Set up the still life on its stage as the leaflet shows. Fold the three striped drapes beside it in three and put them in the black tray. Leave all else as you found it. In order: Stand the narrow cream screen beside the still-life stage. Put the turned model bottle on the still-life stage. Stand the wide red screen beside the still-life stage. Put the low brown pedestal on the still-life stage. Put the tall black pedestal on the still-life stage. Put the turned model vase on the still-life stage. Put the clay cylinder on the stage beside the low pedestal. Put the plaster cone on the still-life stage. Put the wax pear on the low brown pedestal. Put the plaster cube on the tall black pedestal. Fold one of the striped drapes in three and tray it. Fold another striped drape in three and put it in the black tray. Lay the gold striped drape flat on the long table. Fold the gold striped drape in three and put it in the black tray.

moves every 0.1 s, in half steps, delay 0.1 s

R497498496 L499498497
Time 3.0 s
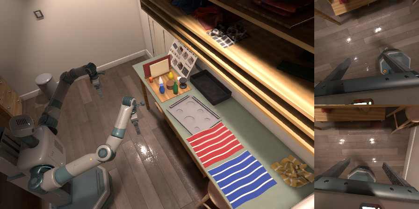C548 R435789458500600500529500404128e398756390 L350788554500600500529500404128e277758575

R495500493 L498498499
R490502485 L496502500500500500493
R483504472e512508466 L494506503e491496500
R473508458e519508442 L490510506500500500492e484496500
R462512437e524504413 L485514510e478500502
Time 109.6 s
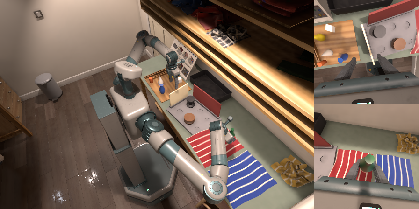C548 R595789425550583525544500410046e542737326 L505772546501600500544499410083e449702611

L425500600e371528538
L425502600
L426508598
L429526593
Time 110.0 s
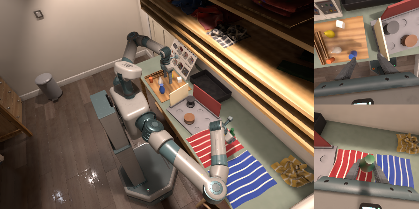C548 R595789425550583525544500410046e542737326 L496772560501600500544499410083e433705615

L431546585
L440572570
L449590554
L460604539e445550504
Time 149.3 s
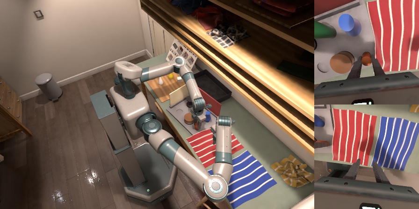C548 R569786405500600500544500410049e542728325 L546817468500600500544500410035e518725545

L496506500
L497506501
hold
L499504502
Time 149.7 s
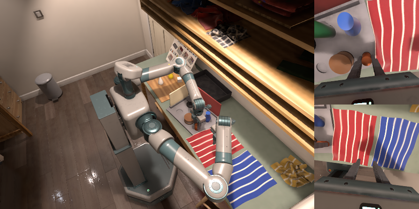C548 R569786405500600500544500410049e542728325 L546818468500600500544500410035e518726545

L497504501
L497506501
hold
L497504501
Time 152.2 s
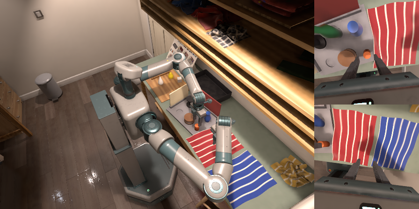C548 R569786405500600500544500410049e542728325 L546801469500600500543500410057e517716548

L431410594500520500504
L423422604502522501500
L421428607501522503503
L419432611501524503500
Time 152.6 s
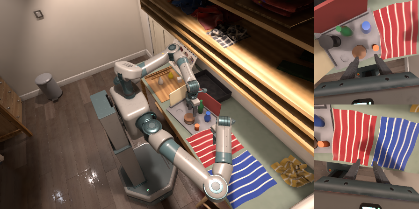C548 R569786405500600500544500410049e542728325 L537786482501600500534499406061e509705562

L418436612501526503503e412468607
L420446618501528503500e403472606
L421456623503532504500
L425468630502536505500
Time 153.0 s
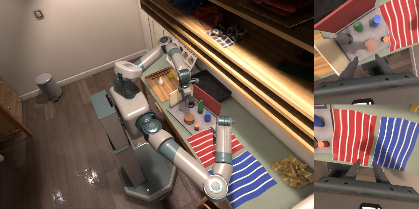C548 R569786405500600500544500410049e542728325 L525776499501600500521499402067e495700579

L427478633502542505505
L428488636502544508500
L431496638502548508500
L431500638502548508500
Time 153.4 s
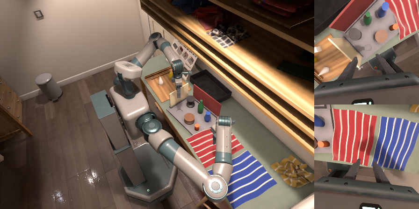C548 R569786405500600500544500410049e542728325 L514772519499600500501500400072e478700596

L433500639502548508505
L433500639502548508500e369528566
L433500639503548506500
L433504639503548506500
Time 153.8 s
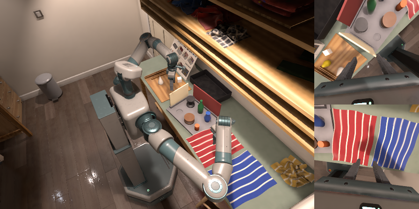C548 R569786405500600500544500410049e542728325 L504772541495600501475500403077e458706609

L435508640503548506503
L438518639505546507500
L440526639505542507500
L444538636505540507500
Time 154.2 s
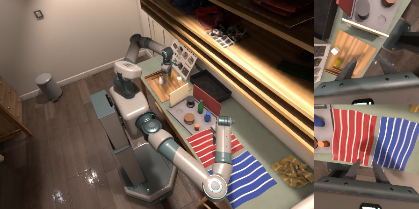C548 R568786405500600500544500410049e542728325 L495773563493600504451500413080e436711616

L447546635506536506500e392540513
L450556635506536506500e399540508
L451560633507534504500e402534502
L451564631507534504500
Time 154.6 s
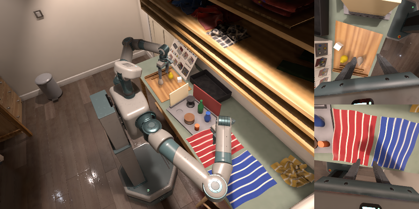C548 R568786405500600500544500410049e542728325 L486779584491599508434499425080e418718619

L454570626507532504500
L461586611505528503500
L468604590505522503500
L478620559
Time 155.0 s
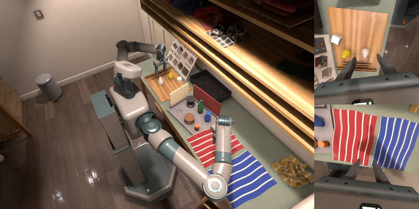C548 R568786405500600500544500410049e542728325 L480790603490599511422499438080e405724619

L490626531
L496618511
L499602502
L498576499e515516502
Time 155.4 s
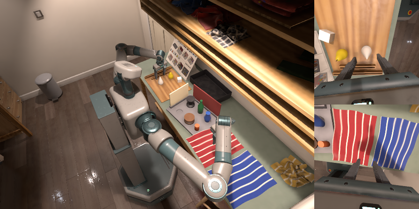C548 R568786406500600500544500410049e542728325 L477809611490599513418499442080e402730619

L498554499
L498530499
hold
hold
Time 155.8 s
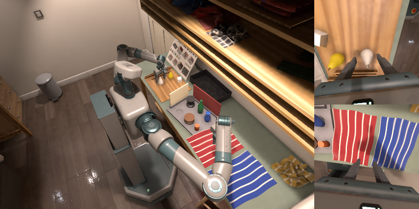C548 R568786406500600500544500410049e542729325 L477820611490599514418500442080e403732619

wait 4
L501498498
hold
hold
hold
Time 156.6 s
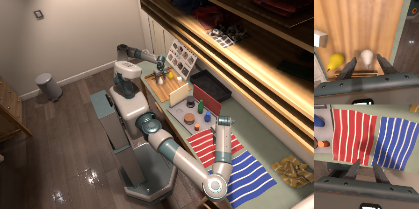C548 R568786405500600500544500410049e542729325 L477820611490599514418500442080e403732619

hold
L497508498
L497518498
L495526497
L495528497
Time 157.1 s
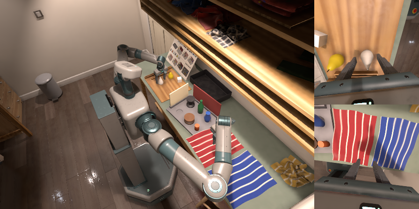C548 R568786405500600500544500410049e542729325 L477821611490599514418500442080e404732619

L497520498
hold
L498504499
hold
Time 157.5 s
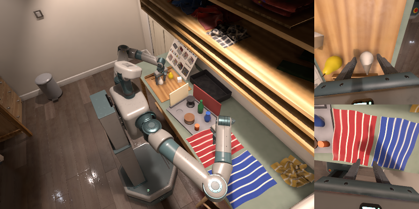C548 R568786406500600500544500410049e542729325 L477825610490599514418500442080e404734619

hold
hold
L498498499500502500495
hold
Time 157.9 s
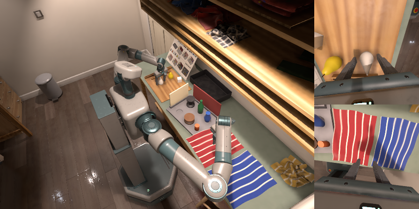C548 R568786405500600500544500410049e542729325 L477825610490599514418500442080e404734619

L498498499500500500495
L498498499500500500495
L498498499500500500495
L498498499500500500495
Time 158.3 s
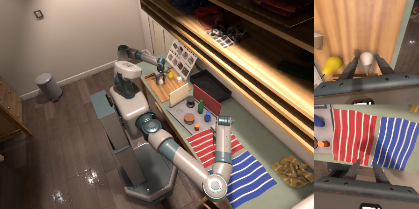C548 R568786405500600500544500410049e542729325 L477825610490599514418500443067e404734619

L498498499500500500495
L498498499500500500495
L498498499500500500495
L498498499500500500495
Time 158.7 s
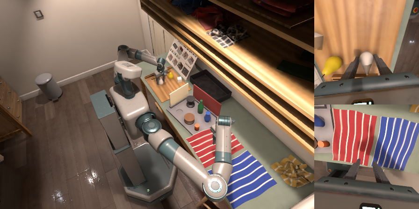C548 R568786405500600500544500410049e542729325 L477825610490599514418500443057e404734619

L498498499500500500495
L498498499500500500495
hold
hold
L498498499500500500495
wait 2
L498488499
L498476499
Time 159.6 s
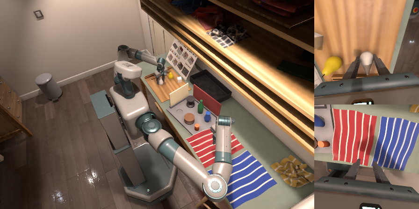C548 R568786405500600500544500410049e542729325 L477825610490599514418500443053e404734619

L500454500
L500434500
L502410501
L501394498
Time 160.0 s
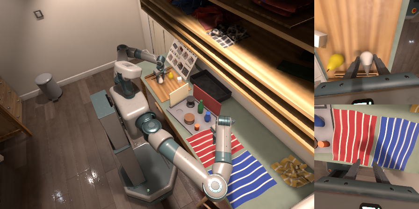C548 R568786406500600500544500410049e542729325 L477818610490599514418500443053e403732619

L503384490
L505384480
L512388463e520464502
L519396446
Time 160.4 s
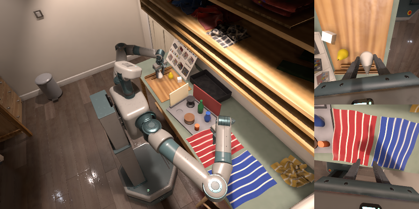C548 R568786405500600500544500410049e542729325 L478801609490599514418500443053e401728618

L524408429
L528418417
L530426409
L532428406500500500500
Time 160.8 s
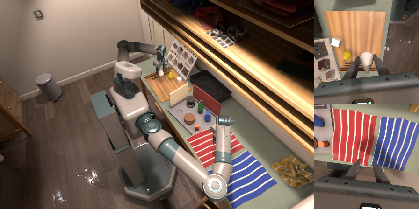C548 R568786405500600500544500410049e542729325 L482787598490599514418500443053e407723619

L533432404
L534434402
L535442401e598452489
L537450397
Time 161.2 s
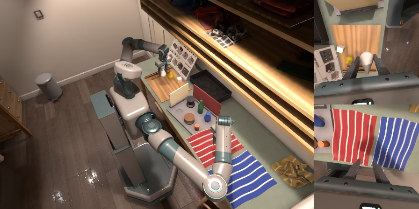C548 R568786405500600500544500410049e542729325 L487776583490598515418500443053e420717619

L539460394
L539470394
L538478400
L533486413
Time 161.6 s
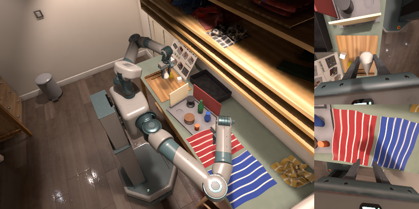C548 R568786405500600500544500410049e542728325 L493770567490598515418500443053e436710616

L527492432
L520496449
L513498461
L512498466
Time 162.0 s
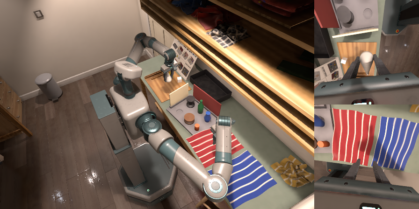C548 R569786405500600500544500410049e542728325 L498769556490598514418500443053e449707612

L516498456
L523498442e562482471
L531498421
L538498404
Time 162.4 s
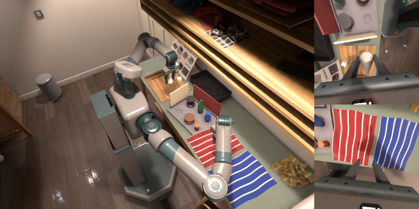C548 R568786405500600500544500410049e542728325 L501769549490598514418500443053e457706609

L542498393
L546498390
L544500389
L543504391
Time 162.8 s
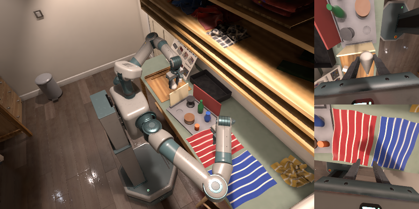C548 R569786405500600500544500410049e542728325 L508769533490598515418500443053e473702599

L540518396
L538538404e587514427
L529568429e569536447
L519592453e552554465
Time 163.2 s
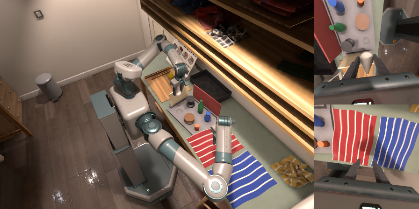C548 R569786405500600500544500410049e542728325 L514773517490598515418500443053e488702587

L508608477e534570485
L502616492e523580497
L497618501e515582502
L496618503e512580500
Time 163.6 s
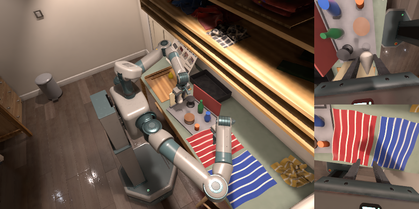C548 R569786405500600500544500410049e542728325 L517789513490598514418500443053e495711582

L496618503
L495616504
L495604504
L494592506
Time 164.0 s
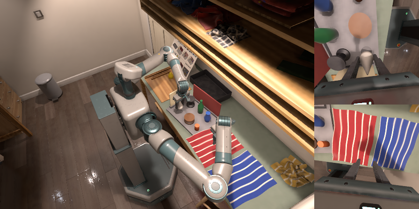C548 R569786405500600500544500410049e542729325 L516808513490598514418500443053e497724582

L495570504
L496550503
L496528503
L497514501
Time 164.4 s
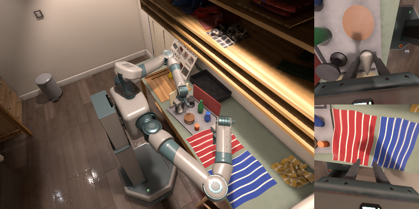C548 R569786405500600500544500410049e542729325 L516820514490598514418500443053e497733582

hold
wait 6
L496498503
hold
hold
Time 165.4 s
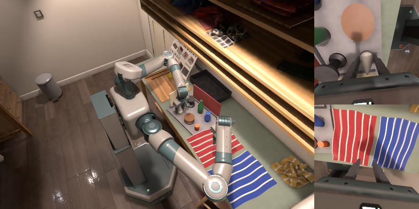C548 R569786405500600500544500410049e542729325 L516821514490598514418500443053e497734582

hold
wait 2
L498500499
L498502499
L497504501
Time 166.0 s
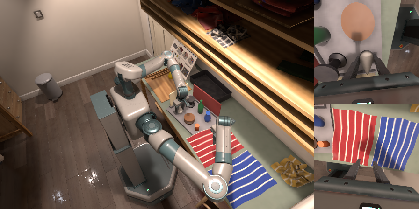C548 R569786405500600500544500410049e542729325 L516821514490598514418500443053e497734583

L497504501
L497504501
L497504501
L497504501
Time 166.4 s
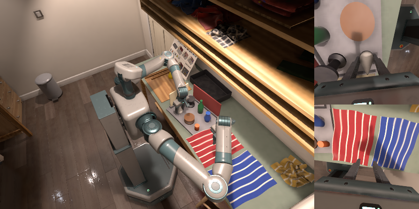C548 R569786405500600500544500410049e542729325 L516822514490598514418500443053e497735582

L497504501
L497504501
L497504501
L497506501
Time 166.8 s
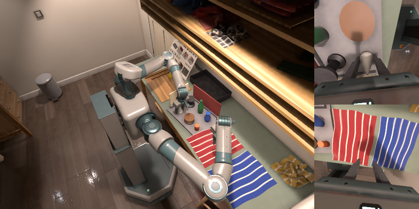C548 R569786405500600500544500410049e542729325 L516823514490598514418500443053e497736582

hold
L499506502
L500504500
L498506499
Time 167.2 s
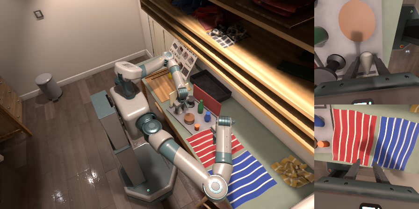C548 R569786405500600500544500410049e542729325 L516824514490598514418500443053e497736582

L497498501
hold
hold
hold
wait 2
